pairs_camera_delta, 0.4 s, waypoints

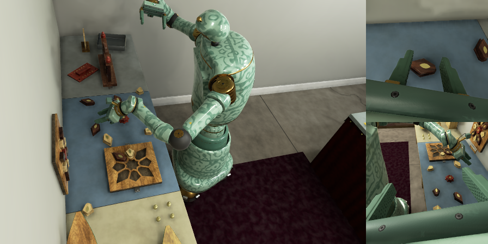R -155 -514 1493, 7 95 -31, -90 -7 -43, 110. L -409 -23 1388, -88 27 39, 8 -73 68, 44. Base. Camera 1161, 14 -67 -73

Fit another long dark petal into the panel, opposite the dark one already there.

L: position x=-9 y=+9 z=+10 rotation rx=-0.1 ry=+0.1 rz=-0.1 grip=+40
